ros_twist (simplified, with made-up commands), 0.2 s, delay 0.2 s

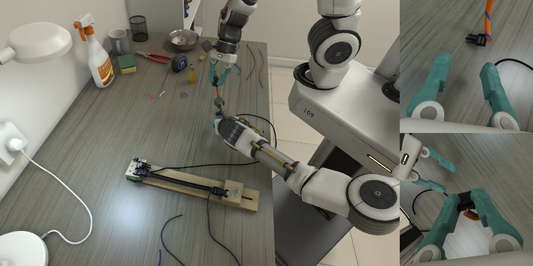R 252 -394 153, 44 21 -87, 34 -94 -5, 12. L 279 -321 40, -36 -74 -57, -91 42 3, 36. Camera 675 82 641, -39 -51 -77, -81 59 2

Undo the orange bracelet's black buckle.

right_twist: {linear: {x: 0.189, y: 0.056, z: 0.070}, angular: {x: -0.05, y: -0.09, z: -0.62}}
right_gripper: {position: 0.000}
left_twist: {linear: {x: -0.005, y: 0.122, z: 0.158}, angular: {x: 0.25, y: -0.05, z: 0.30}}
left_gripper: {position: 0.036}
